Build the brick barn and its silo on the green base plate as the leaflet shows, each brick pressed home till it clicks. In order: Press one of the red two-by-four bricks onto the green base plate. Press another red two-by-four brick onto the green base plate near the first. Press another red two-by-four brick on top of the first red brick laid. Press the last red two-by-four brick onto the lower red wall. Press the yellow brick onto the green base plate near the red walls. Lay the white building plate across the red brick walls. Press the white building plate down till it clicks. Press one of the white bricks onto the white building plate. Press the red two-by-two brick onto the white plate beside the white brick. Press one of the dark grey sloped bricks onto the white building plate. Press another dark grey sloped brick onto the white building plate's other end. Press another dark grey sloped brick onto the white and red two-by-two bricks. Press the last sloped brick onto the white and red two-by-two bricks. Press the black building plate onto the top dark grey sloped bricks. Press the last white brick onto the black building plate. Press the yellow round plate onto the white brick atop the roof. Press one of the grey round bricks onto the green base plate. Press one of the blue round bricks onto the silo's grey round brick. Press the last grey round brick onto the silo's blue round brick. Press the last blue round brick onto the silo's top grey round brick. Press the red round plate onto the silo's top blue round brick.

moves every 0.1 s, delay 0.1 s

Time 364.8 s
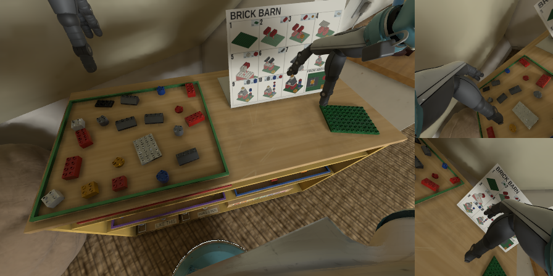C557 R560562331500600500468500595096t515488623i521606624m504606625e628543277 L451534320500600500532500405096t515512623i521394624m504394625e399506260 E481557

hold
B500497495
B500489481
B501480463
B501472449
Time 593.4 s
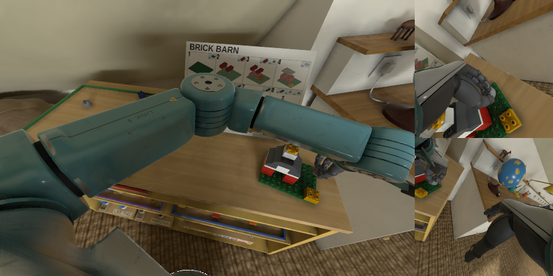C549 R614564247500600500553500585096t515488623i521606624m504606625e615545160 L580601308500600500456500410023t516473624i524436626m506435625e500548310 E532549

L500510500t503472490i497517494e499511498
hold
hold
hold
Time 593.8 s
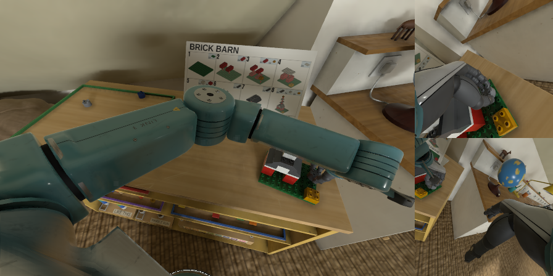C549 R614564247500600500553500585096t515488623i521606624m504606625e615545160 L580605308500600500456500410023t516473624i524436626m506435625e500550310 E532549

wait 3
L500501500500499498500
L500503500500499497500
L500504500
L500503500
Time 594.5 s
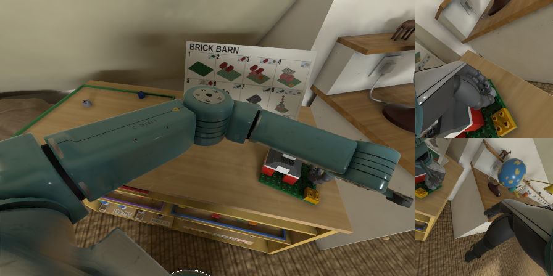C549 R614564247500600500553500585096t515488623i521606624m504606625e615545160 L580606308502600500457501410023t516473624i524436626m506435625e499551310 E532549

L500502501500499500500
hold
L501501501500500500500
L501501500500501500500
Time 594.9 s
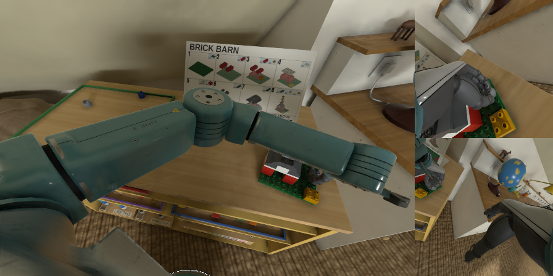C549 R614564247500600500553500585096t515488623i521606624m504606625e615545160 L580606308502600500458501409023t516473624i524436626m506435625e499552310 E532549

L500504500t502472490
L499508500
L499511499
L499513500
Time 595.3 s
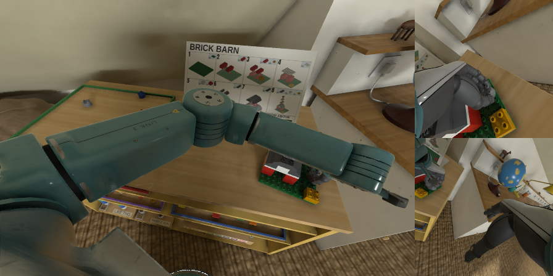C549 R614564247500600500553500585096t515488623i521606624m504606625e615545160 L580607308503600500457502410023t516473624i524436626m506435625e499553310 E532549

L499511499
hold
hold
L499505500t501485496i499508498m500507498
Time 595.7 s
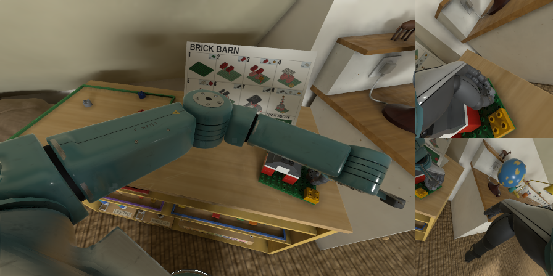C549 R614564247500600500553500585096t515488623i521606624m504606625e615545161 L580608308503600501457502410023t515474624i524436626m506435625e499553310 E532549

L499500500t501500500i500501500m500501500
L500500500t500501500i500499500m500499500
L500500499t500501500i500498500m500498500
Lt500501500i500498500m500498500
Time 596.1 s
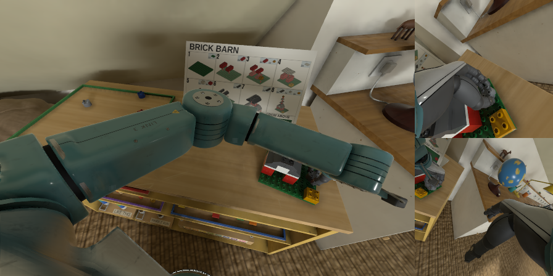C549 R614564247500600500553500585096t515488623i521606624m504606625e615545160 L580607308502600500457501410027t516476624i524434626m506433625e499553310 E532549

L500498500t500500499
L500490500500500501500t500505500i499492500m500494500
L499477501500500502500i499493499m500493500
L495460505500501502500t500503500m500495500
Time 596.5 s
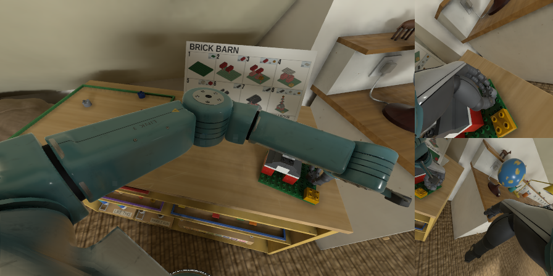C549 R614564247500600500553500585096t515488623i521606624m504606625e615545160 L580602308501600500457501410036t516479624i524428626m506428625e499550310 E532549

L487448510500503501500m500499500
L473447516500506500500e473469527
L461454520500509500500e460471533
L450464524500510501500i500501500e448481535
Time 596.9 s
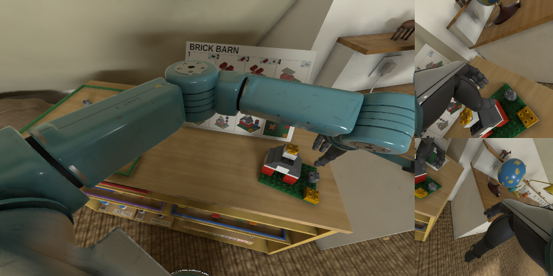C549 R614564247500600500553500585096t515488623i521606624m504606625e615545160 L569581314501600500449501414038t516480624i523426625m506427625e488539321 E532549

L444474527500510501500e440490532
L440483528499510501500e433495528
L438489528499511501500e429498521
L438495528500511501500e425502514
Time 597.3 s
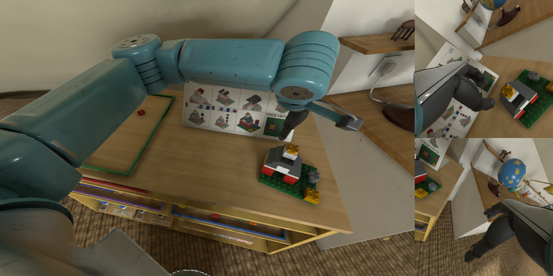C549 R614564247500600500553500585096t515488623i521606624m504606625e615545160 L544572326500600500437500423038t516480624i523427625m506427625e461536332 E532549

L437498527500511501500e423504506
L436501525499510501500e421506498
L436504524499510500500e423506488
L436506522500509500500e425505480
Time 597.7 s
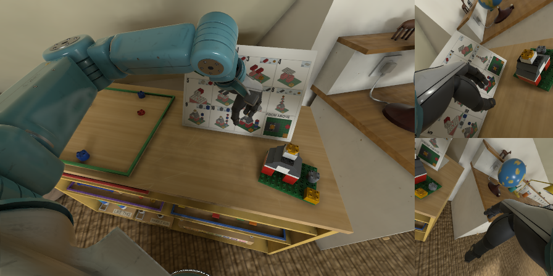C549 R614564247500600500553500585096t515488623i521606624m504606625e615545160 L517573336500600500425500433038t516480624i523427625m506427625e427538332 E532549

L435507519500508501500e430502473
L434509515499507501500e433501465
L434509512500505500500
L433511507500504500500
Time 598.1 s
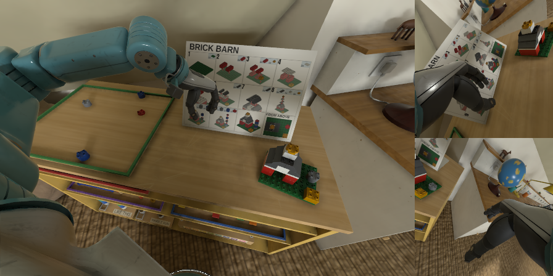C549 R614564247500600500553500585096t515488623i521606624m504606625e615545160 L489576343501600500419501442038t516480624i523427625m506427625e398539317 E532549

L433512503500503501500
L432511499500502501500
L432511495e463489440
L433512491500501501500e470493439
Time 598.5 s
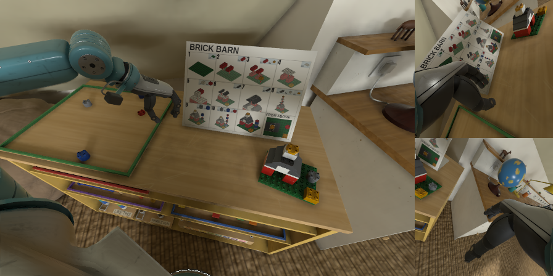C549 R614564247500600500553500585096t515488623i521606624m504606625e615545160 L461581343500600500417501444038t516480624i523427625m506427625e378534293 E532549

L434512488
L435512485
L435513483
L436514482
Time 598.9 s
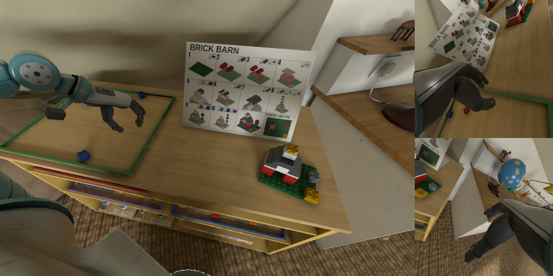C549 R614565247500600500553500585096t515488623i521606624m504606625e615545160 L433586336500600501417501445038t516480624i523427625m506427625e371532267 E532549

L436514481499501501500e498508453
L440515483499502501500
L446515486500502500500
L454515490
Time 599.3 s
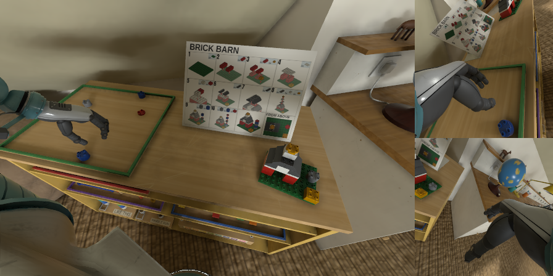C549 R614564247500600500553500585096t515488623i521606624m504606625e615545160 L407592329501600500416501446038t516480624i523427625m506427625e370536249 E532549

L464514493500501501500
L476513497
L486511499
L494507499
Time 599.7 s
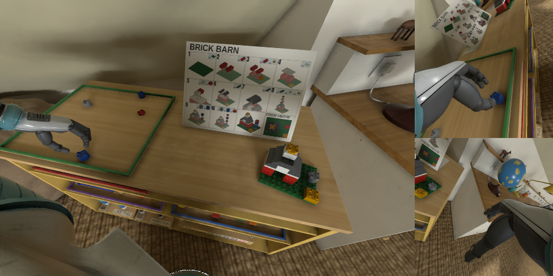C549 R614564247500600500553500585096t515488623i521606624m504606625e615545160 L396598327500600501415501447038t516480624i523427625m506427625e371539247 E532549

hold
L500500500
hold
hold
L501505501i501499500m500499500
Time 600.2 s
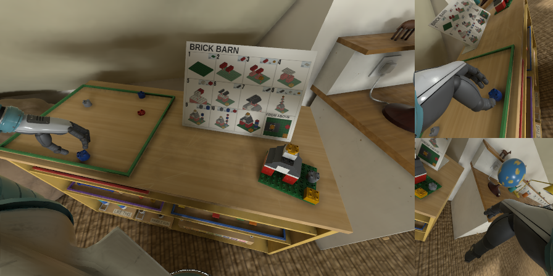C549 R614564247500600500553500585096t515488623i521606624m504606625e615545160 L395599327500600500415500447038t516480624i523427625m506427625e371539247 E532549

L501510501
L500513501500501500500
L500515500
L500513500
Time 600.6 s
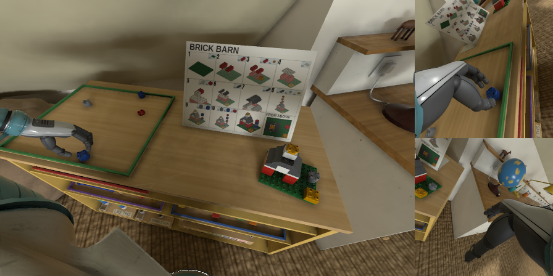C549 R614564247500600500553500585096t515488623i521606624m504606625e615545160 L396604327500600500415500447039t516480624i524426625m506426625e371540248 E532549

L500510500t500498500i500502500m500503500
L500507500t500496500i500504500m500505500
L500504500
Li500504500m500505500
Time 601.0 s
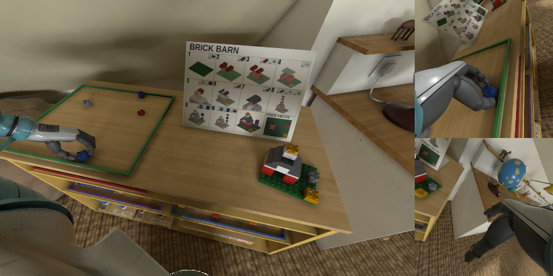C549 R614564247500600500553500585096t515488623i521606624m504606625e615545160 L396607327500600500415500447032t516477624i524429625m506430625e371541249 E532549

Lt499497500i500504500m500505500
Li500504500m500505500
Li500504500m500505500
Lt500502501i500504501m500499500
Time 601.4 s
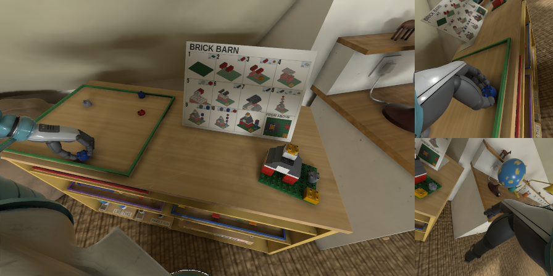C549 R614564247500600500553500585096t515488623i521606624m504606625e615545160 L396607327500600500415500447027t515476624i524433625m506434626e371541249 E532549

Lt500496500i499501500m500502499
Lt501484496i498505498m500507497
Lt502477494i498508497m500511496
L500499500t502480494
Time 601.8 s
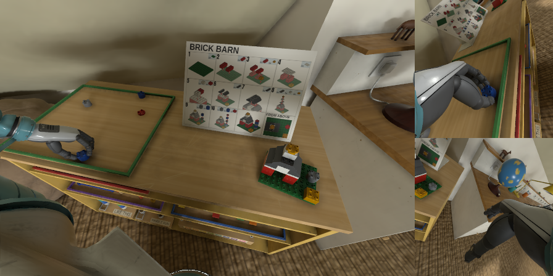C549 R614564247500600500553500585096t515488623i521606624m504606625e615545160 L396607327500600500415500447024t515474624i523434625m506435625e371541249 E532549

L500490500t502480494i499511497m500511496
L503481500
L515477502
L530476505500499500500t501480494e500492505
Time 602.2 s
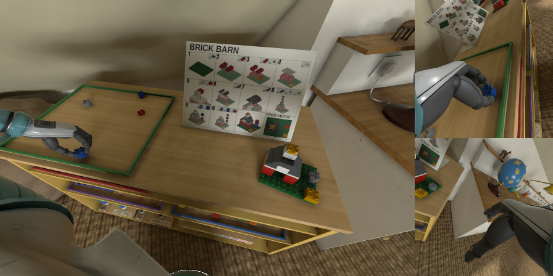C549 R614564247500600500553500585096t515488623i521606624m504606625e615545160 L398601327500600500415500447024t515474624i524435625m507435625e371538248 E532549

L546478510
L556480514500498500500
L560482517
L561483518t502478494m499512496
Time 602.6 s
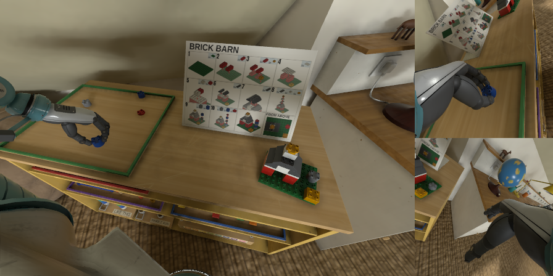C549 R614564247500600500553500585096t515488623i521606624m504606625e615545160 L420591333499600500416499446024t515474624i524435625m507435625e370533258 E532549

L562484518500499499500t502477493i498511497e504497549
L562485518t502474491i498513496m499514494e508502553
L562486517t502473491e513504556
L562487515t502471490i498514496m500515494e519507558
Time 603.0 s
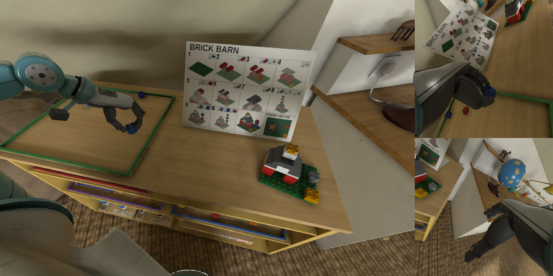C549 R614564247500600500553500585096t515488623i521606624m504606625e615545160 L447585341499600500416499445023t515474624i524435625m506436625e373533280 E532549

L563486513500499499500
L564486509500498499500
L564486505500497500500
L564486502500497500500
